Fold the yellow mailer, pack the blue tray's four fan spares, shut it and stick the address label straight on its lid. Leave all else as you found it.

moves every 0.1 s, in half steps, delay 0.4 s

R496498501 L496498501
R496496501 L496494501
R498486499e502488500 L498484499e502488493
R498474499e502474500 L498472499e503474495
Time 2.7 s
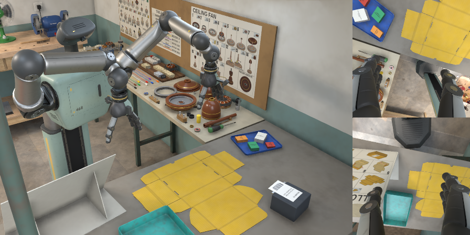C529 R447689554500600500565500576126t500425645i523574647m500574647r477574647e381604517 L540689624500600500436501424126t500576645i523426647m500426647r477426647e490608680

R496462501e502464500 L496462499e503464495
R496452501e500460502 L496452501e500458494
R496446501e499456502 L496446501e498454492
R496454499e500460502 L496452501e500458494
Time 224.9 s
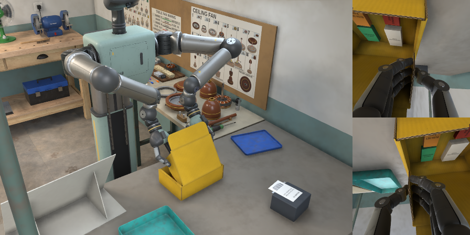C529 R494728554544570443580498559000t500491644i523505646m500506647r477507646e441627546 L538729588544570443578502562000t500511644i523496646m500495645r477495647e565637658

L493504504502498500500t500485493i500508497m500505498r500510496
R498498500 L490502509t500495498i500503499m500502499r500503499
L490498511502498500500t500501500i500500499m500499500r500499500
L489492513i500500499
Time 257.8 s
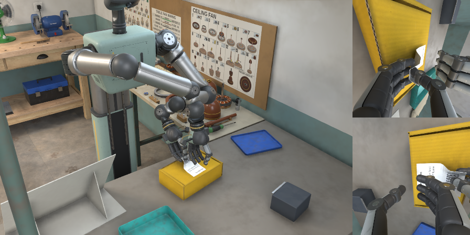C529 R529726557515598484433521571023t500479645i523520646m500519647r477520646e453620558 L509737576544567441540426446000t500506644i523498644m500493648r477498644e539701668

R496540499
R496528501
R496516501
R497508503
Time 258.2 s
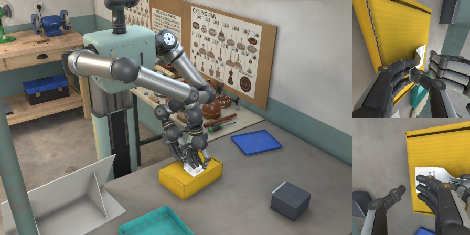C529 R527735556514598484433521571023t500479645i523520646m500519647r477520646e453626557 L509737576544567441540426446000t500506644i523498644m500493648r477498644e539701668

R499506502
hold
R498506500i500501501m500502501r500501501
hold
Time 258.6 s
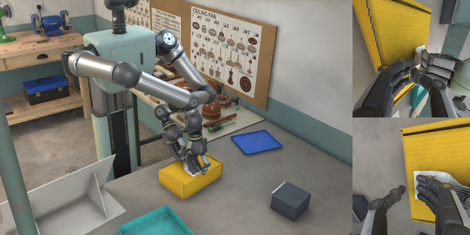C529 R527739556515598484433521571022t500479645i523519646m500519646r477519646e454629557 L510737576544567441540426446000t500506645i523498644m500494648r477499644e539701668

Ri500502501m500503501
Lt500496498m500511494
Rm500504501 L498498500t500499499m500504498
Rr500502501 L500498498t500501500m500499500
Rr500502502 Li500499500r500499500
Ri500503502m500504502 L501500498t500501500i500498500m500499500r500498500
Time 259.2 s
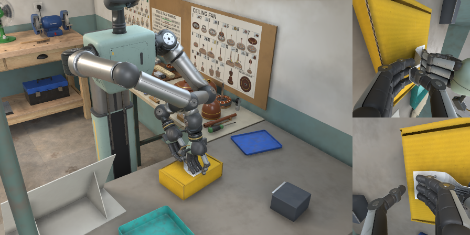C529 R527739556514598485433521572022t500479645i523519646m500518646r477519646e454629557 L509737576544567441540426446000t500506645i523498644m500494647r477499644e539701668

Rr500503502 L501500496t500502500m500499500
Rm500505502 L501500496t500504500i500496500m500497499r500496500
Ri500503501 L500500498t500508500i500492501m500492499r500492501
R499506502 L500500498t500510500i500488502m500489499r500488502
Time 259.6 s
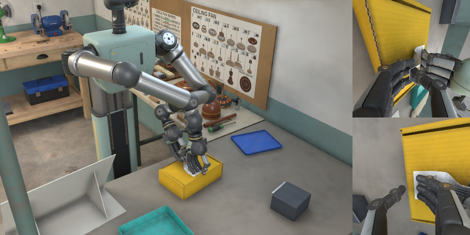C529 R527739556515598485433521572023t500479645i523519646m500519646r477519646e454629557 L510737576544567441540426446000t500507645i523497644m500492648r477498644e540701667

R497498503i500503501e503492505 Li500489502m500489499r500489502
R495488505m500505501e501484504 Lm500492499
R492488508e498492499 Li500496501
R490492509i500499499m500499499r500499499
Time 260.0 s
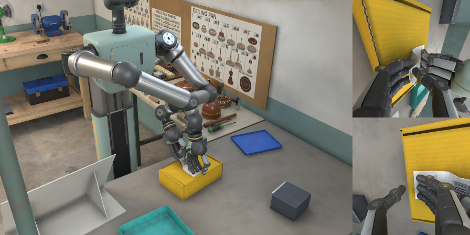C529 R527738556514598485433521572023t500479645i523519647m500519647r477520647e454629557 L510738575544567441540426446010t500514645i523490645m500486647r477491645e540700666

R490506509m500497499 Lm500499500
R495512503i500498499 Lm500501500
R497514503 Lm500502500
R498510500m500499500 Lm500503501
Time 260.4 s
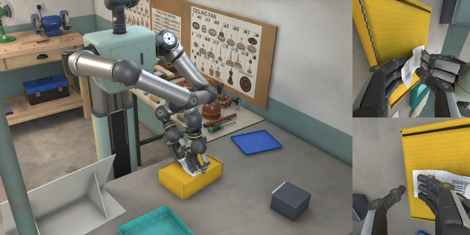C529 R526737557514598485433521571027t500479645i523522648m500524648r477522648e453626557 L510738575544567441540426446022t500519645i523483646m500479646r477484646e540700666

R498510499 Lm500503501
R500510498
Ri500501501 Lm500502500
Rr500502501 Lm500502500
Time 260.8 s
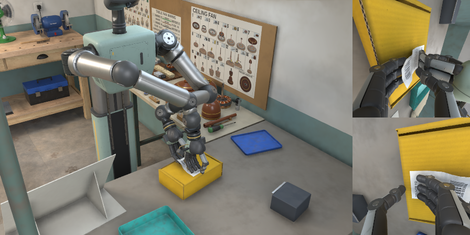C529 R526739558515598484433521571024t500479645i523519646m500520646r477519646e453628557 L510738575544567441540426446021t500519645i523483646m500480646r477483646e541700666

Ri500502501
Rm500501501
Rr500503501 Lm500501500
hold
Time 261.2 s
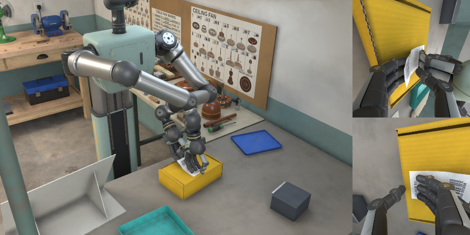C529 R526739558514598485433521572023t500479645i523519646m500519646r477519646e454628557 L510738575544567441540426446019t500519645i523483646m500482647r477483646e541700666

Ri500503502m500501502r500503502
Rr500504502
hold
Ri500503501
